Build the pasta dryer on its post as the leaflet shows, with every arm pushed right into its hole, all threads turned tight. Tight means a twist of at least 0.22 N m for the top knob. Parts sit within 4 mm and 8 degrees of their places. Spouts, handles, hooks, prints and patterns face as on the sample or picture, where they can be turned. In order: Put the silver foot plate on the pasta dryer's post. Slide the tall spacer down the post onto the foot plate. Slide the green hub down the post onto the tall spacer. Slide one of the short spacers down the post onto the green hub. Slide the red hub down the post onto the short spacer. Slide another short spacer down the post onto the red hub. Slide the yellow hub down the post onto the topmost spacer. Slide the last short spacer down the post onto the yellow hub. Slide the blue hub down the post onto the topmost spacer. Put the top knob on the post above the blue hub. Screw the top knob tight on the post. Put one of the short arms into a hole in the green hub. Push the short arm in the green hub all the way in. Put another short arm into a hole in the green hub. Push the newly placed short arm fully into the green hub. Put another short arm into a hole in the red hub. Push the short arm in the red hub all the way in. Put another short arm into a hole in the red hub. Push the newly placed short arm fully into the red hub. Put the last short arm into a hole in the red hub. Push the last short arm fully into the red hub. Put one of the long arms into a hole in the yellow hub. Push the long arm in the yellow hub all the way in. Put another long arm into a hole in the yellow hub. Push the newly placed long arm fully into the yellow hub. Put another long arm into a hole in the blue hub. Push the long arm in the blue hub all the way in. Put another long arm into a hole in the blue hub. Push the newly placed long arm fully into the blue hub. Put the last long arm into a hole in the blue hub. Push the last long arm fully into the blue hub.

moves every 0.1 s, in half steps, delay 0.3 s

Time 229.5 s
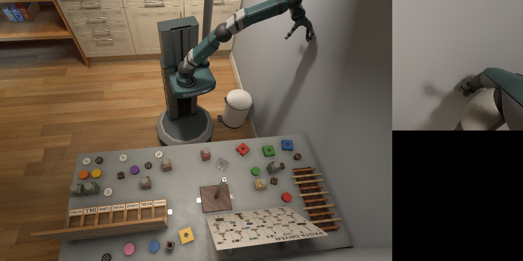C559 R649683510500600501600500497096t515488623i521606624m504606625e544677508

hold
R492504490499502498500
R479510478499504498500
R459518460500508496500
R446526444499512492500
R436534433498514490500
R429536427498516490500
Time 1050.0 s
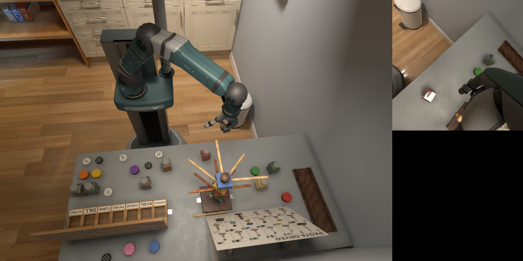C559 R528690364441580491579560511066t515492624i516602625m506544579e464618411

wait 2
R501494519496496495500t500511501i500495500
R500492532494496490500t500517501i500489500
R486500518493508488500t500516501
R472512487495524491500t500514500
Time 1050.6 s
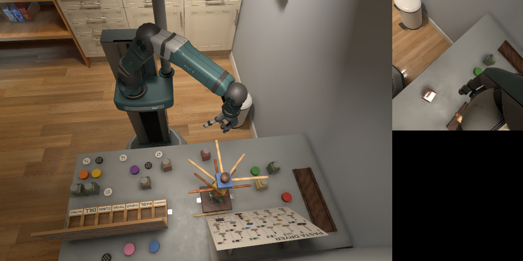C559 R528690364441580491579560511070t515487623i515601625m506544574e464618411

R463522461497534493500t500513500i500493499
R460524451497538493500t500513500i500488500
R457524450498538494500t500512500i500488500
R456526448500538494500t500510500i500488500
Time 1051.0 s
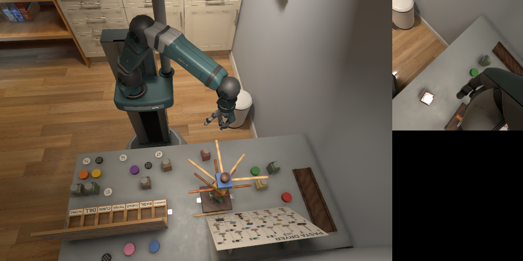C559 R525691366446583491583555504046t515505624i515590625m506544574e458614415

R459526445500538496500t500508500i500488500
R459526445500538494500t500508500i500488500
R458526446498538494500t501508500i500495500
R456526446498538494500t501502500i500494500
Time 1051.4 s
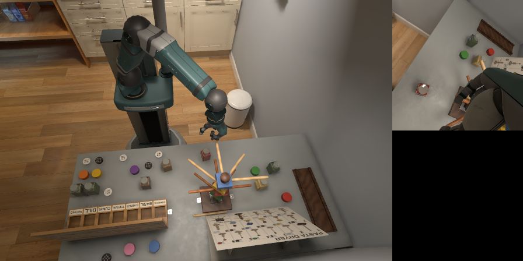C559 R517696357449586504584551481025t515520624i515577625m506544574e454613413

R455526444498538494500t500503500
R455526444498538494500i500496499
R455526444498538494500t500508498i501492497m500500498
R455526444500538494500t500502499i500496499m500499500
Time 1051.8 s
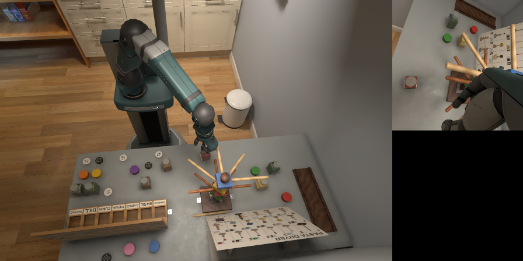C559 R509701346455588517577548458012t515528624i515567626m506544574e452614408

R455528444498536494500t501507498i501492498m500500498
R455528444498536494500t501511497i501489497m500500497
R455532444497538493500t501513496i502488496m500500497
R459538443495538491500t499494502i498509503m500500502
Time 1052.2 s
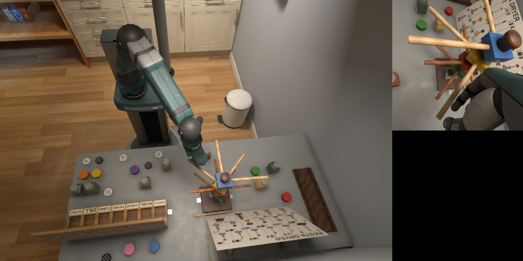C559 R501707335465589528564545438004t515533623i516559624m506543573e450615403

R464546441492536490500m500500502
R469552441491534488500m500500502
R478562442486532486500m500500501
R487574443483530483500i500501500m500500501
